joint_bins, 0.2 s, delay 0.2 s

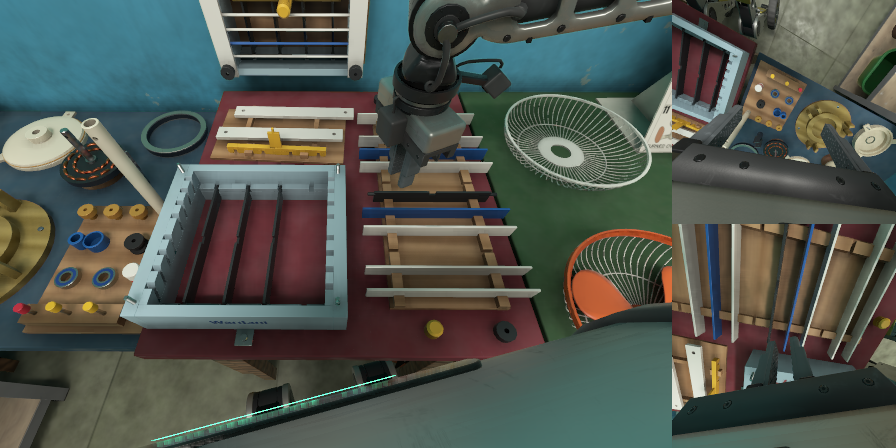R joints 108 48 -114 119 -85 75 148, 378 -177 112, 0 0 -100, -98 -19 0, 18. L joints 105 77 -76 114 -74 114 -139, 340 351 276, 0 0 -100, 0 100 0, 110. Torso joints 361. Base. Head -13 57. Camera 108 -16 440, 52 -12 -84, -23 -97 0

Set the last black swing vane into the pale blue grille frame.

128 142 125 126 124 129 142 42 128 128 128 128 128 128 128 255 128 128 128 128 128 128
